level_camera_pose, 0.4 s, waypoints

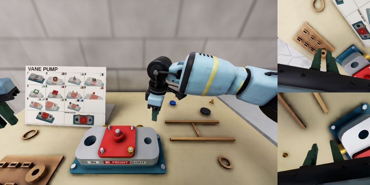R 74 309 326, 2 100 0, -36 1 -93, 34. L -386 222 205, 0 100 1, 87 0 50, 14. Base. Camera 408, 0 51 86, 100 0 0
R519577331502600500464501407034 L404555301500600501587500550014 B500500500

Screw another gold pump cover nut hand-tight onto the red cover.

R527584345501600501533501406034 L403556301500600499587500550014 B501500500
